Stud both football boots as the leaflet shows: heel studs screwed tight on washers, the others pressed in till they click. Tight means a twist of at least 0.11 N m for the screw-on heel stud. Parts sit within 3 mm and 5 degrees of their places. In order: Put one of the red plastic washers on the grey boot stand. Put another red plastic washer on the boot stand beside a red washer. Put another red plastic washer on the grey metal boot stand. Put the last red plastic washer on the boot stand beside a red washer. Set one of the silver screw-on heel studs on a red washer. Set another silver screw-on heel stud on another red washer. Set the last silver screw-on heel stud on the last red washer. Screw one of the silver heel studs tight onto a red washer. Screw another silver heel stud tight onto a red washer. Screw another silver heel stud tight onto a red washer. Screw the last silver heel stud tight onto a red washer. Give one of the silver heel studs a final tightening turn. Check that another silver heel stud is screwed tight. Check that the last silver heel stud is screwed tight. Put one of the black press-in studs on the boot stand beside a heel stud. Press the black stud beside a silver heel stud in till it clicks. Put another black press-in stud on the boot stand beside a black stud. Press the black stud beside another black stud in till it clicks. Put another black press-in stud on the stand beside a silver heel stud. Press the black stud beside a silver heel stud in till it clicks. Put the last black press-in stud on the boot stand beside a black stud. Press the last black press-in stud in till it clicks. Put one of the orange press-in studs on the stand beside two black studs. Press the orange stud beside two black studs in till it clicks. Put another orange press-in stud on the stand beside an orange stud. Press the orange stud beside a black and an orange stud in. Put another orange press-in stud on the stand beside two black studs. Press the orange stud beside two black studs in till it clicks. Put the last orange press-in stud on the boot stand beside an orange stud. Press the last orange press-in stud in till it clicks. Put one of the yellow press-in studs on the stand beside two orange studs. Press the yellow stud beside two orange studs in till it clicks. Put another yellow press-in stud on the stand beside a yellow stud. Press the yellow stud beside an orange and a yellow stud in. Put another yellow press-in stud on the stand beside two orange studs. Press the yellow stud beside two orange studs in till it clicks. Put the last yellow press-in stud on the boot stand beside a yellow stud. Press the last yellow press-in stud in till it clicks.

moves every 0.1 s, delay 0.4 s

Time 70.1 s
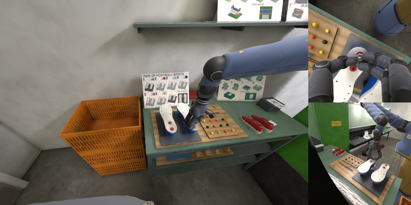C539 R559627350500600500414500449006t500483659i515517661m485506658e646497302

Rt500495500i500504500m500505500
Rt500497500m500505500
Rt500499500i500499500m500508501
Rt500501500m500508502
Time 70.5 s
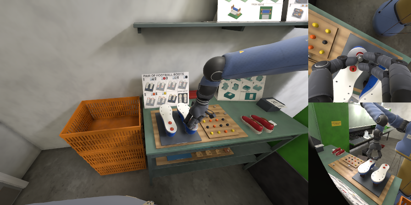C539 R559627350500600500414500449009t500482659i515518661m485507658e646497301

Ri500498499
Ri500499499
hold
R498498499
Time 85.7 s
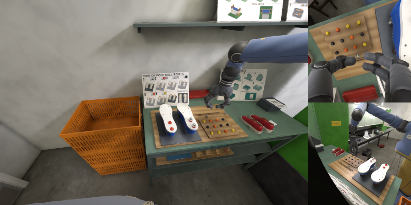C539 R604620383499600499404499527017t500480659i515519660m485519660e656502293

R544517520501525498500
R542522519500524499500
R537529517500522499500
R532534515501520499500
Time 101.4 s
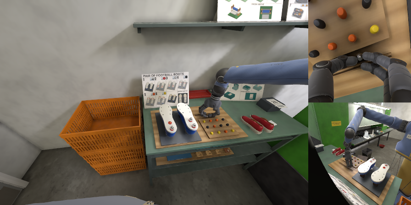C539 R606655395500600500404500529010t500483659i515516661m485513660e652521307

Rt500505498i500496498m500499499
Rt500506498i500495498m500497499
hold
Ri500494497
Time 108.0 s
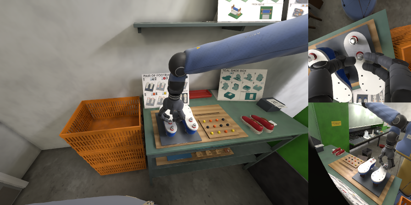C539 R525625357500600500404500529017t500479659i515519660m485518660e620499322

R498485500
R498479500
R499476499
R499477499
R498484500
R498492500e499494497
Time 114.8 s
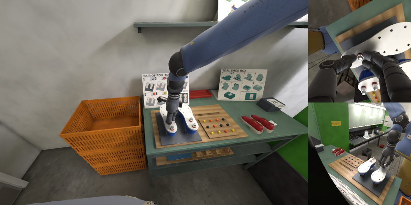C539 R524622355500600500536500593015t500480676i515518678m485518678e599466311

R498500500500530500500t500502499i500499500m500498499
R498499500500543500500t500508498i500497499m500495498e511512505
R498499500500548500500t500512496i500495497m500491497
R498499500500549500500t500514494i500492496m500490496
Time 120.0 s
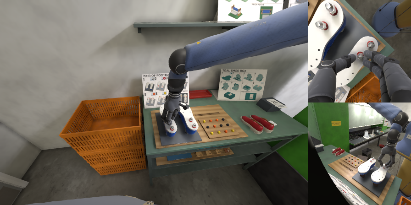C539 R525621356500600500436500423019t500478676i515520678m485520678e618490319

R498499499500451500500
R497498499500451500500e493489496
R497499499500450500500
R498499499500450500500e493489496
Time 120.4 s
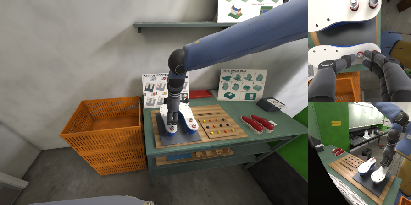C539 R525621356500600500505500400019t500478676i515520678m485520678e615485318

R498499499500451500500
R499499498500451500500e494489495
R498499498500450500500
R498499498500450500500e493489495
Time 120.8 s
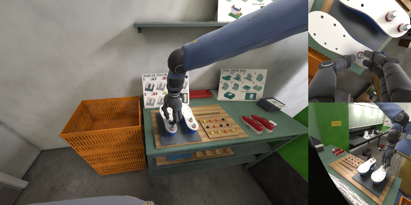C539 R524620356500600500571500429019t500478676i515520678m485520678e611480316

R499499499500451500500
R499499499500451501500e493489495
R499500498500451500500
R499501498500450500500
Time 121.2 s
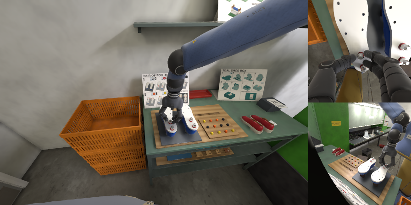C539 R524620355500600500600500495019t500478676i515520678m485520678e607474314

R500504499500451500500e492494498
R500505500500451500500e490493498
R500504499500458500500t500504500i500495500m500495500e491495499
R499502499500477500500
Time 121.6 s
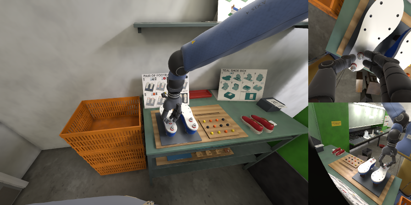C539 R524621355500600500577500564019t500478676i515520678m485520678e602469312

R499500499500497500500t500504500i500495500m500495500
R498499500500510500500t500504500i500495500m500495500
R498499500500521500500t500499500i500495500m500499500
R498499500500534500500t500499500i500495500
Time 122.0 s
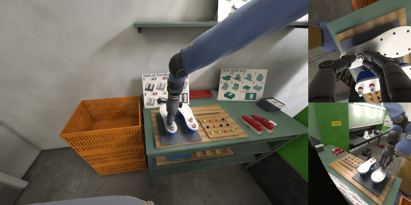C539 R525623355500600500523500597016t500480676i515519678m485518678e598466311

R498499500500544500500i500495500e510511505
R498499500500548500500t500504499i500498499m500496499
R498500500500548500500t500509497i500496497m500492497
R498500500500548500500t500513495i500493496m500489496e510513506
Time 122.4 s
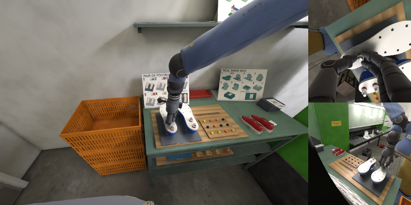C539 R524623355500600500543500590010t500482677i515513678m485515679e599467312

R499499500500549499500t500513495i500492496
R499499500500549499500m500490496
R498499500500549500500e511514505
R499499499500550500500m500490496
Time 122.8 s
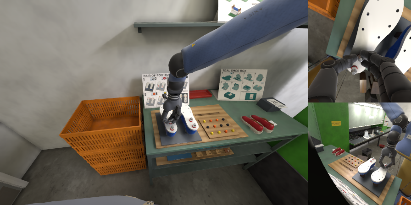C539 R524623355499600500591501541007t500483676i515510677m485514678e604472314

R499498499500550500500
R499498499500549500500e509513505
R499499499500548499500
R499499499500548499500
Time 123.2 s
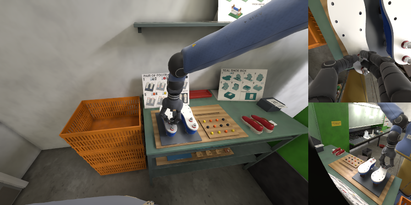C539 R524623356500600500595500470005t500484676i515509677m485514678e608477316

R499499499500548500500e509513503
R499498499500548500500
R499498499500548500500
R499499499500549500500e508513504
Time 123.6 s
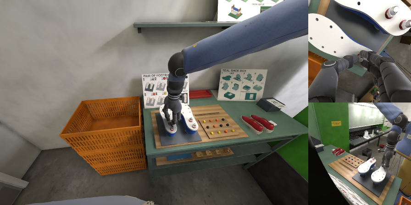C539 R524624356500600500551500414004t500484676i515509677m485513678e611482318

R498499499500549500500
R498498499500548499500i500495498
R498498499500548499500e506512503
R498499499500548500500
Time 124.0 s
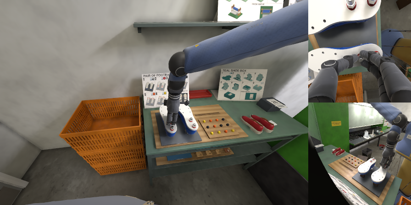C539 R525623356500600500482500402004t500484676i515509677m485513678e615488319

R498498499500548500500e507511502
R498498499500548500500
R498499499500548500500e506512503
R498498499500549500500
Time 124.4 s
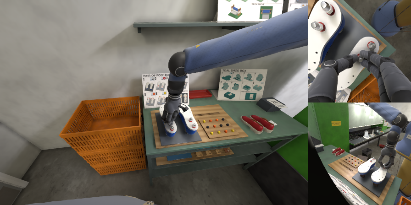C539 R525623356500600500422500438005t500484676i515509677m485513678e618492321

R498498499500549499500e505511503
R498499500500548499500
R498498500500548500500e505510502
R499498500501548500500
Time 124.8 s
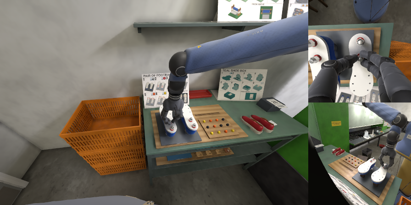C539 R525623355500600500400500505005t500484676i515509677m485513678e620497322

R499499500501538500500
R499498500500519500500
hold
hold
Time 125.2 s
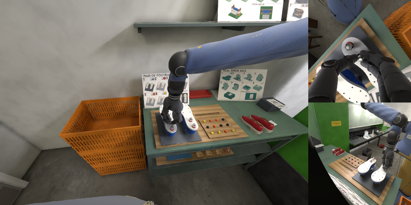C539 R525623355500600500428500569005t500484676i515509677m485513678e622502323

Rt500509497i500496499m500492497e498492497
R500496500500495499500t500503499i500499500m500497499e496485495
R500492500500479499500t500499500i500501500m500501500e495484495
R500490501500462500500t500498500i500502500m500502500e498485494
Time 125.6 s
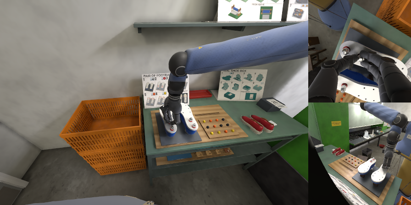C539 R525624355499600500448500586004t500484676i515509677m485513678e623504324

R500491501500453500500t500496500i500502499m500503500e499485494
R499496500500451500500t500494500i500506500m500506500e497489496
R498498500500450500500t500496500i500508500e496490496
R499499501500450500500
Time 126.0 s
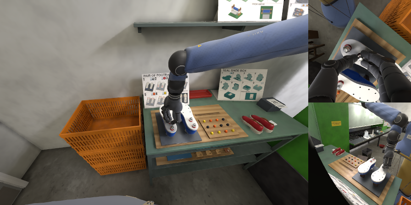C539 R525622355500600499432500573006t500484676i515511678m485514678e621499322

R498499501500451500500m500502500e497491497
R499499501500451500500i500502501
R498499500500451500500t500499500e495489497
R498499500500450500500
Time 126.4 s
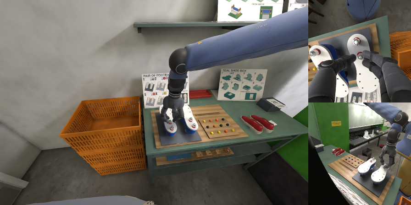C539 R525620355500600500400500509017t500479676i515517677m485519678e619493320

R498498500501450500500
R498499500500451500500e493490497
R498499500500451500500
R497499500500451500500e493488496
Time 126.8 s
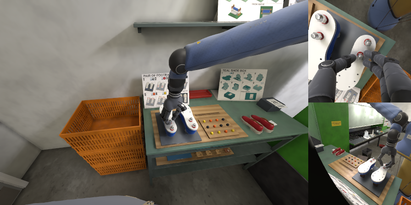C539 R525621356500600499420500440020t500478676i515520678m485520678e617489319

R498498499500450500500
R498499499500450500500
R497499499500451500500e493490497
R497499499500451500500
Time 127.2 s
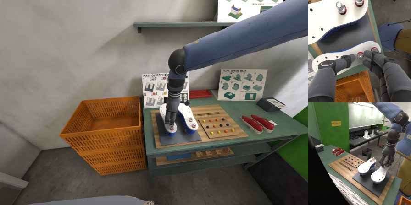C539 R525620356500600500481500402020t500478676i515520678m485520678e614484317

R498499499500451500500e492488495
R498498499500450500500
R498498498500450500500
R499499498500451500500e493489496
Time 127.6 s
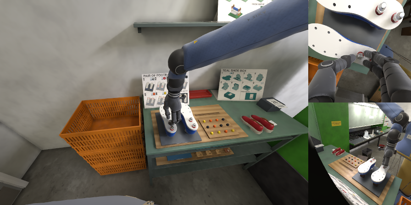C539 R524621356500600500552500414020t500478676i515520678m485520678e610479316

R499499498500451501500
R499499499500451500500e492489495
R499499499500450500500
R499500498500450500500e490489495
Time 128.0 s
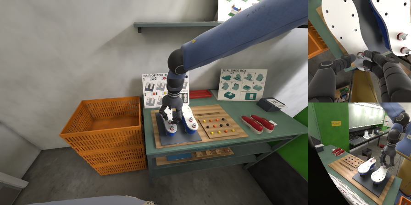C539 R524620356500600500596500472020t500478676i515520678m485520678e606473314

R499501498500451500500
R499503499500451500500
R499505499500451500500e490494499
R500506500500454500500t500503500i500495500m500496500e489494499
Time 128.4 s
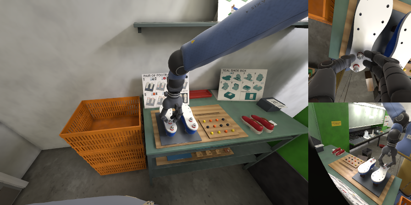C539 R524620355500600500590500544020t500478676i515520678m485520678e602468312

R499503500500471500500t500504500m500495500e494497500
R499501499500491500500i500494500m500495500
R499499499500507500500t500504501i500494500m500495500
R499499499500517500500t500504501i500494500m500495500
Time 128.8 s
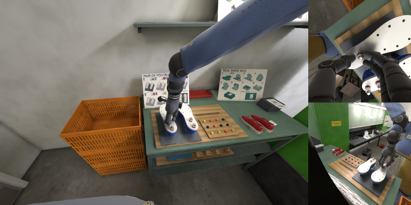C539 R524623355500600500538500592020t500478676i515520678m485520678e597464310

R498499500500530500500t500505500i500494500m500495500
R498499500500542500500t500500499i500500499m500495500e510510505
R498499500500548500500t500505498i500496498m500498499
R498500500500550500500t500510496i500493497m500495497
